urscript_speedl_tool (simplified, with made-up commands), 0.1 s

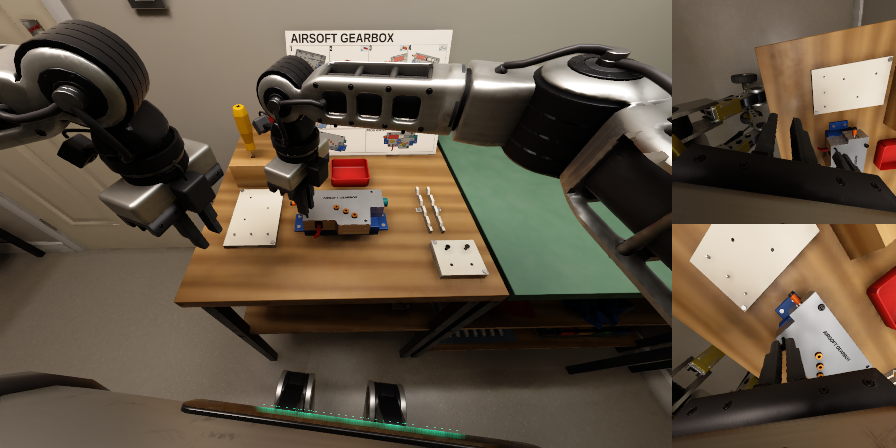R -58 339 311, 0 100 0, 48 0 88, 8. L -191 285 207, 0 100 0, 37 0 93, 19. Base. Head 6 52. Camera 437, 0 79 62, 100 0 0

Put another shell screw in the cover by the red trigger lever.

right: speedl(in_tool([-0.002, -0.004, 0.016, 0.00, 0.00, 0.00]), a=5)
right: rq_move(255)
left: speedl(in_tool([0.000, 0.000, 0.000, 0.00, 0.00, 0.00]), a=5)
left: rq_move(210)
set_base([0.000, 0.000, 0.00])
set_head([0.00, 0.00])
